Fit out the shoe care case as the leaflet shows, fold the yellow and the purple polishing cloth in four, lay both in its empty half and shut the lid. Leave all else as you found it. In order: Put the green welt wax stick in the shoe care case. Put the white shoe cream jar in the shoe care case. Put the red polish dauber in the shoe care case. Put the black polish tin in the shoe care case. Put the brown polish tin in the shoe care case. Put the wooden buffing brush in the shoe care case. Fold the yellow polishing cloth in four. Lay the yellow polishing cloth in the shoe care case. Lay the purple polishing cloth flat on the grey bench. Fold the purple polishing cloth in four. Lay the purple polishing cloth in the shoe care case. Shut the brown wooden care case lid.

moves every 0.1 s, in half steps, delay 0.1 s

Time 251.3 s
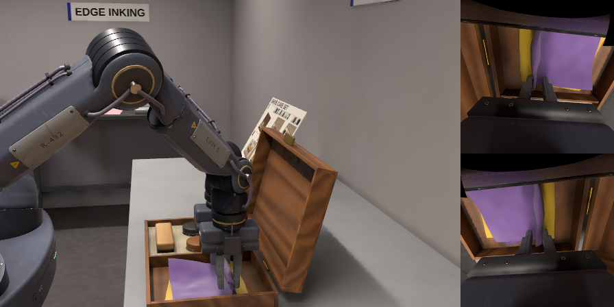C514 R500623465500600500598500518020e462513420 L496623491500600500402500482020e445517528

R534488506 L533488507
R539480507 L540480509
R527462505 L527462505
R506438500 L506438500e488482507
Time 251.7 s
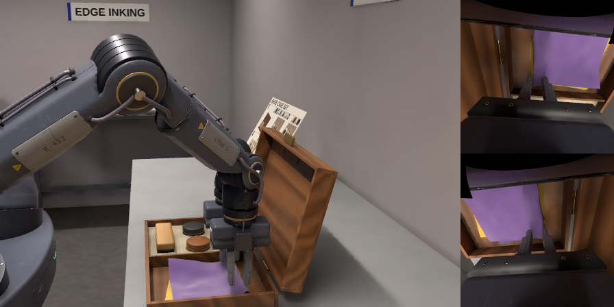C514 R507621467500600500598500518020e464516420 L502621492500600500402500482020e446520528

R485418489499506498500 L487414499499494498500
R469414473499514498500 L473402502497484499500
R455416448500530500500 L462390501495470498500
R443424423500546500500 L451384506493454498500
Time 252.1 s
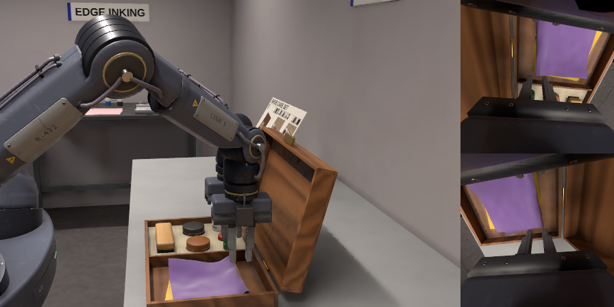C514 R505607465500600500599500513020e458507416 L501605493500600499403500477020e441512530

R441432411500556500500 L454384509492444496500
R443438410500560500500 L464384513492440495500
R451446416501560502500 L485390516491440493500
R461456425501560502500 L507398519489440493500
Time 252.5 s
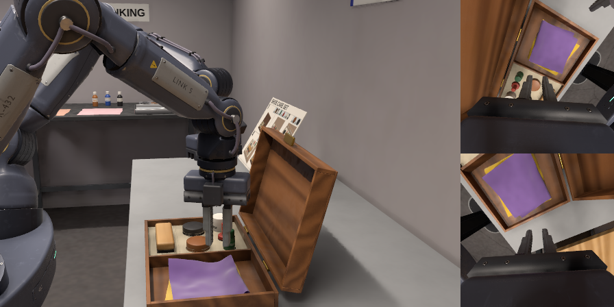C514 R494592448501600500597499477020e443492404 L493582494505600494417501444020e424497533

R474466435499560503500 L531404520490440491500
R480472441498558501500 L546408521491442488500
R485476444498558501500 L556410524493442486500
R486476445500558500500 L561414526494442485500
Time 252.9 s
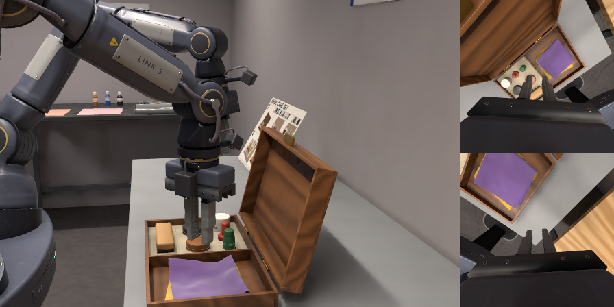C514 R488584434500600500579500438020e432486396 L498561499515599491448500414020e417491532

R486478445500560500500 L576428531496440484500
R487480449500558500500 L594452533496442484500
R490484455500554500500 L605476535498446484500
R492486460500548500500 L610492536501452485500
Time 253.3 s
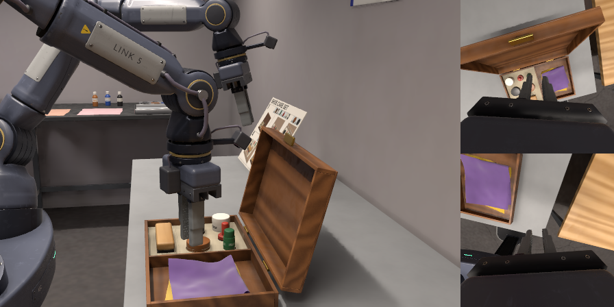C514 R486580423501600500547500412020e425483391 L513547505528596496487500401020e421492527

R493488470500536500500 L590502528501464487500
R495492481498524501500 L563504521503476490500
R496496489498514501500 L535502515502486493500
R496498495500506500500 L515500507
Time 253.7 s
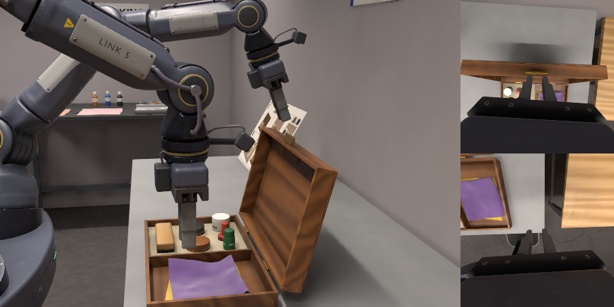C514 R485578417500600500523500403020e421482389 L531546510535594505513500401020e434501520

R497498499 L503500503501498497500
R498498501500500500500
hold
L498498501
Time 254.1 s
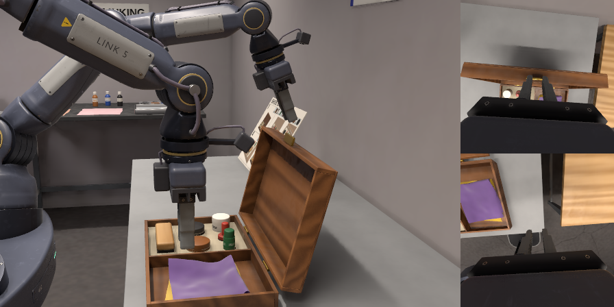C514 R485578416500600500518500402020e420482389 L534546511537593507518500402020e436502519

hold
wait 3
R496498501 L496500501
hold
L496498501
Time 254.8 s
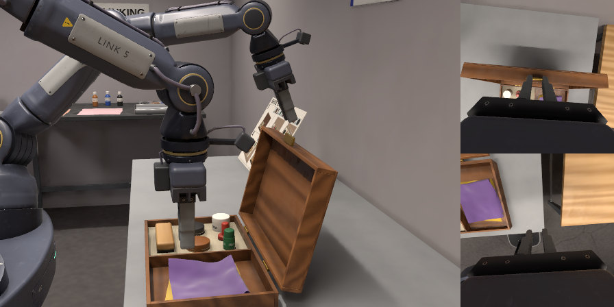C514 R485578416500600500518500402020e421482389 L535547512537593507518500402020e436502519

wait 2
L496498501500500500540
L496498501500500500540
L496498501500500500540
L497498499500500500540
L497498499500500500540
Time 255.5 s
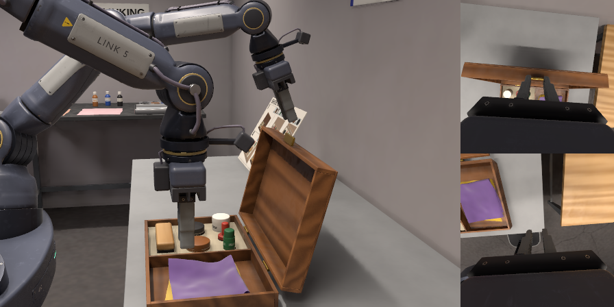C514 R484578416500600500519500402020e420482389 L534546512537593507518500402033e436502519

L497500499500500500540
L498500501500500500532
hold
hold
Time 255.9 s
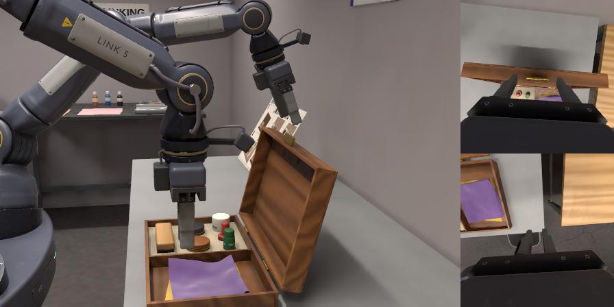C514 R484578416500600500519500402020e420482389 L534546512536593507518501402086e436502519

hold
L496504501
L496518501
L498530501
L497540499499500498500
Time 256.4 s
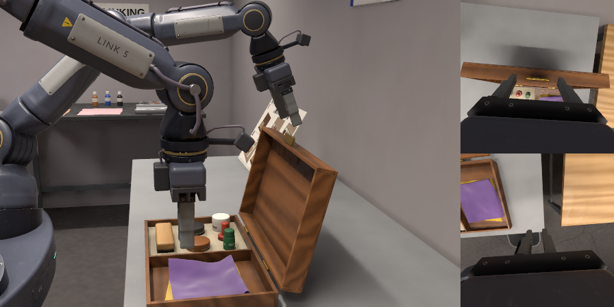C514 R484578416500600500519500402020e420482389 L534548512536593507518501402086e436502519

L497540499e501506515
L496534501
L498524501
hold
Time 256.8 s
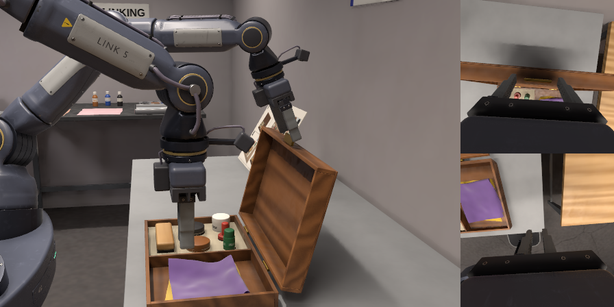C514 R484578416500600500519500402020e420482389 L534556512537593507518500402086e435503522

hold
hold
hold
L496498501498500501497
hold
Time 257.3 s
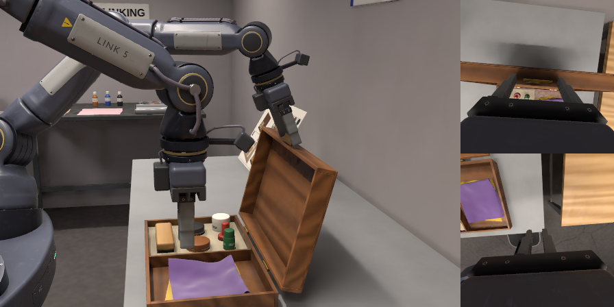C514 R484578416500600500519500402020e420482389 L535558512537593507518500402086e435503522

hold
hold
hold
L498498501500500500497
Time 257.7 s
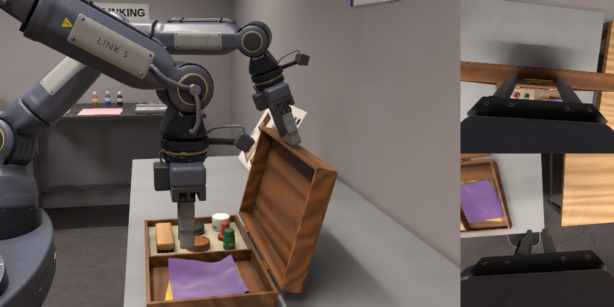C514 R484578416500600500519500402020e420482389 L534558512537593506518499402083e435503522

hold
L497498499500500500497
hold
L498498501502500499497
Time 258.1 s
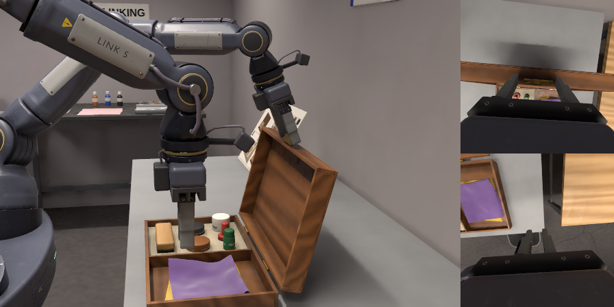C514 R484578416500600500519500402020e420482389 L535558512536593506518499402077e436503522

hold
L496500501499500498497
hold
L496498500500500500497
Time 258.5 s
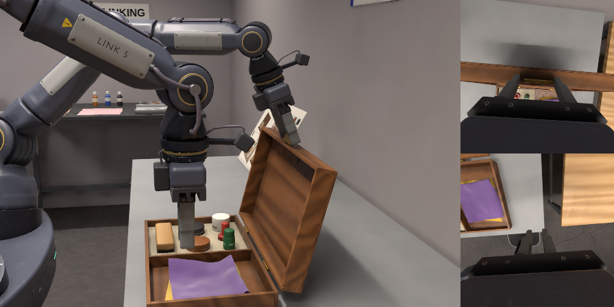C514 R484578416500600500519500402020e420482389 L534558512537593506518500402071e435503522

L497498499
L499498498500500500497
L498498501
L498498501500500500497
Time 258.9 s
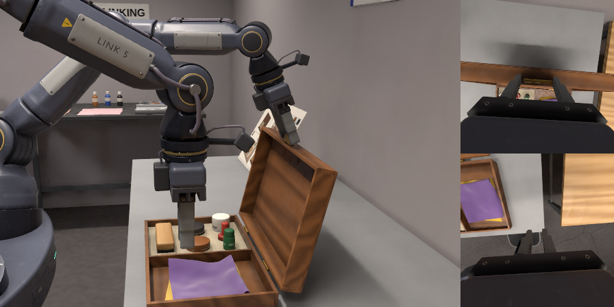C514 R484578416500600500519500402020e420482389 L535558512537593506518500402065e435503522

hold
L496498501500500500497
hold
L497498503500498500497
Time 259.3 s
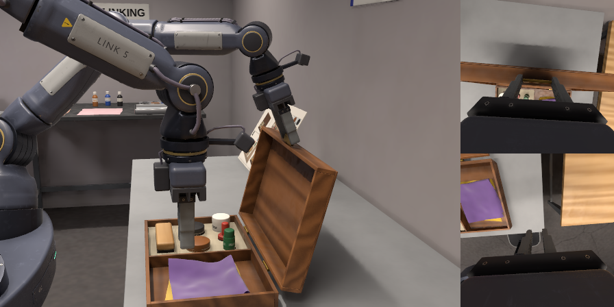C514 R485578416500600500518500402020e420482389 L535558511537593506518500402060e436503522

hold
hold
L493498505
L479494501
L459492498499500503500
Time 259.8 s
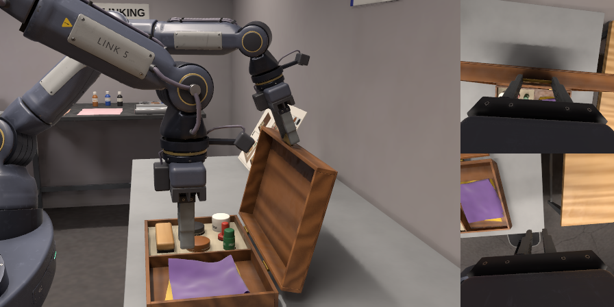C514 R485578416500600500519500402020e420482389 L534558511537593506518500402060e435503522

L431488492498500507500
L410488489499500509500
L394492486500500511500
L392500485498498511500
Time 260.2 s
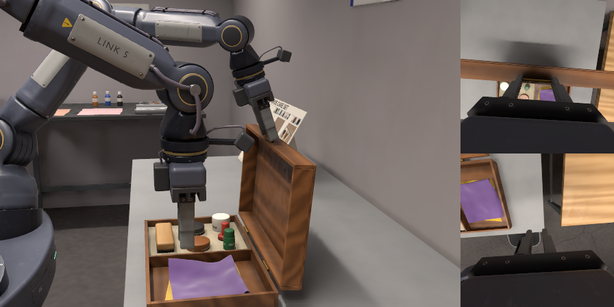C514 R484578416500600500519500402020e420482389 L523556509534594506518500402060e427495524

R499498503 L393510487498498511500
L394516486498498511500
L394526486498498511500
L394534486498498511500
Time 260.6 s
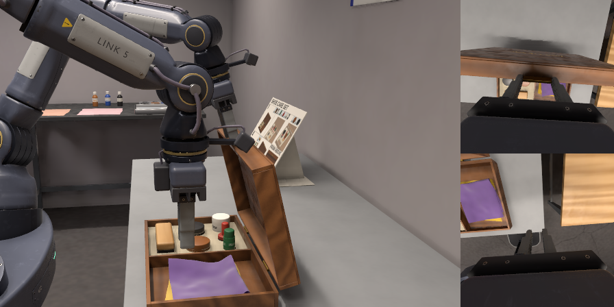C514 R485578416500600500519500402020e421482389 L499557505527596504518499402060e412487527

L401542488498500511500
L404550489498498511500
L408558489500498511500
L413564490500498511500
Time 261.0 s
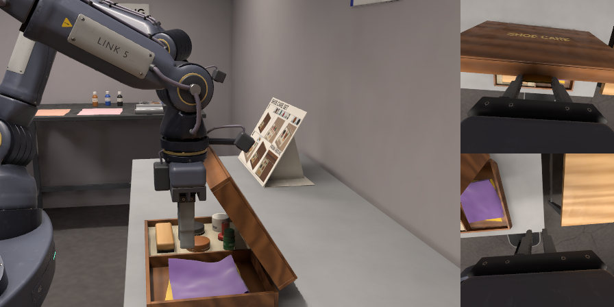C514 R484578416500600500519500402020e421482389 L480566501520598503518499402060e401483529

L418570492498498511500
L424574492498498511500
L431582494500498511500
L436586494500500511500
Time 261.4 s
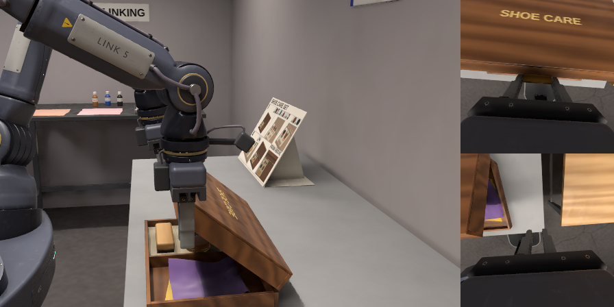C514 R485578416500600500519500402020e421482389 L464581498514599502518499402060e397482530

L445590497498500511500
L452592497498498511500
L461586499499498509500
L468578501498498507500e559522493
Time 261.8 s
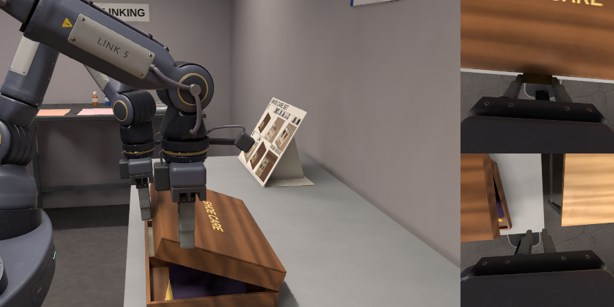C514 R485578416500600500519500402020e421482389 L454599496507600501518499402060e404484528

L475570503498500507500
L482558503498500507500
L486544503500500506500
L489532504
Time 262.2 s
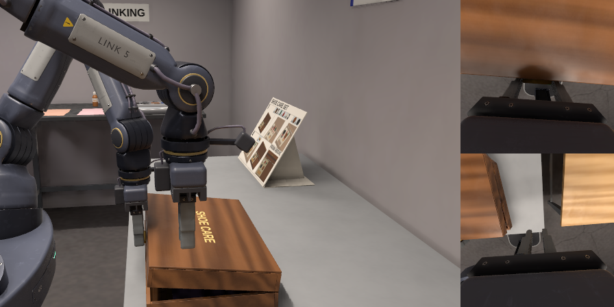C514 R485578416500600500519500402020e421482389 L451613496503600499518499402060e416488526

L491524503501498504500
L491518505
L493514505
L493510505
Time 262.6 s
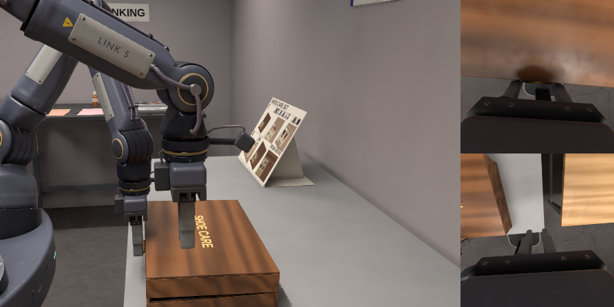C514 R485578416500600500519500402020e421482389 L450618496502600499518499402060e421491524

L493508505501500504500
L493508505
hold
hold
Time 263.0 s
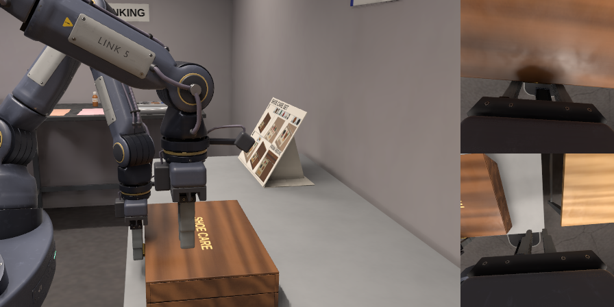C514 R485578416500600500519500402020e421482389 L450619496501600499518499402060e423492523

hold
L498498501500500500500
hold
hold
hold
L498500501
hold
hold
hold
L498498501500500500520
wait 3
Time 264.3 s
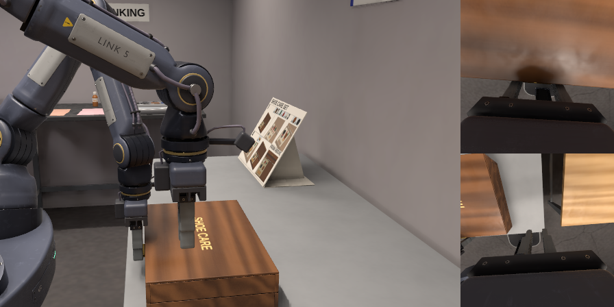C514 R485578416500600500519500402020e421482389 L450620496501600499518499402060e423492523

hold
hold
L497496499
L492482501
L488462502500498500500
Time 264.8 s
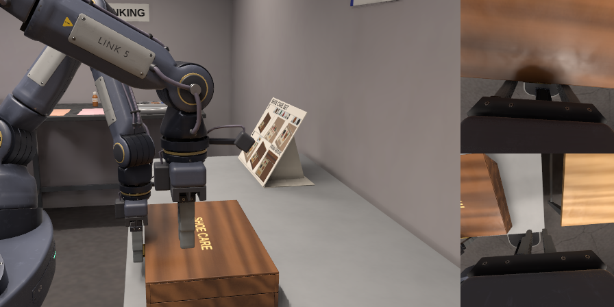C514 R485578416500600500519500402020e421482389 L450620496500600499518499402080e423492523

L485436501
L483418500
L477406502
L471404509
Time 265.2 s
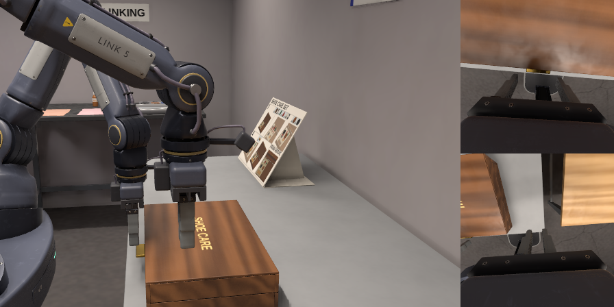C514 R485578416500600500519500402020e421482389 L448608496501600500519499402080e411487527

L463412522
L460426530501500502500
L467448527
L478468517
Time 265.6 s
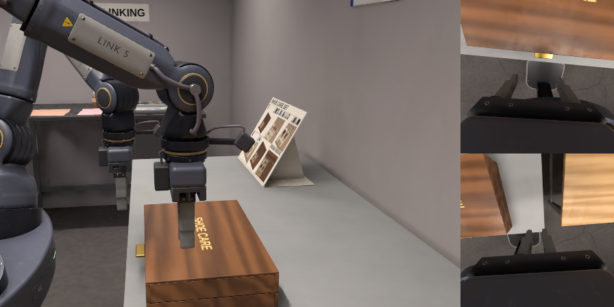C514 R484578416500600500519500402020e421482389 L441590500501600500519499402080e390481532

L488484509
L493492505
hold
hold
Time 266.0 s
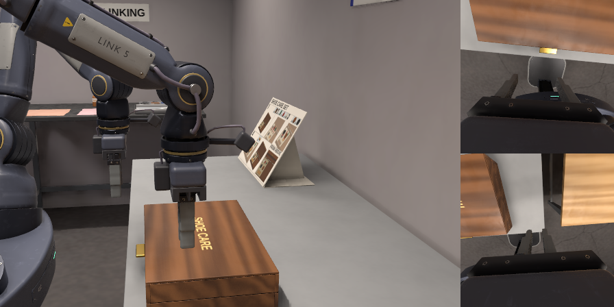C514 R485578416500600500519500402020e421482389 L438585502500600500519500402080e383480533

hold
hold
hold
hold
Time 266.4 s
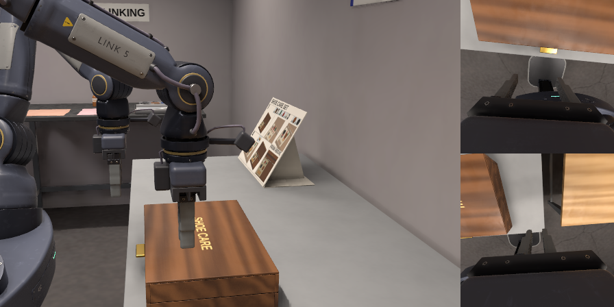C514 R485578416500600500519500402020e421482389 L438585502500600500519500402080e383480533

hold
hold
hold
hold
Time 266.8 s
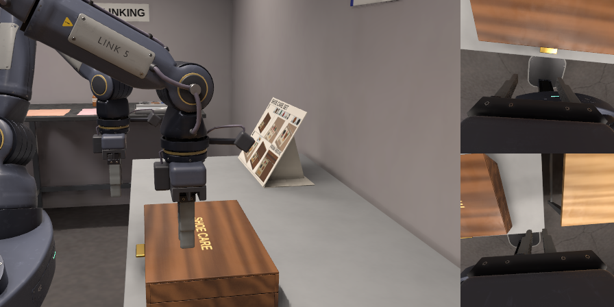C514 R485578416500600500519500402020e421482389 L438585502500600500519500402080e383480533

done
